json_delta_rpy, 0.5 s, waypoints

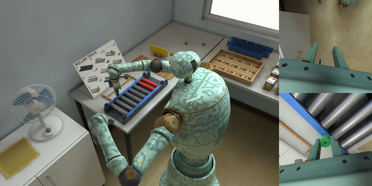R 624 7 895, 0 -1 -100, -81 58 -1, 27. L 361 439 974, 1 -1 -100, -97 25 -1, 41. Base. Camera -208 875 1998, 43 -59 -69, -83 -55 -5

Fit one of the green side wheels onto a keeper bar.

{"right": {"position": {"x": 0.0, "y": 0.0, "z": -20.0}, "rotation": {"roll": 0.1, "pitch": 0.2, "yaw": 0.0}, "grip": 0.00}, "left": {"position": {"x": -0.8, "y": -0.2, "z": 0.5}}, "base": {"forward": 0.1, "left": 0.0, "turn_left": 0.0}}
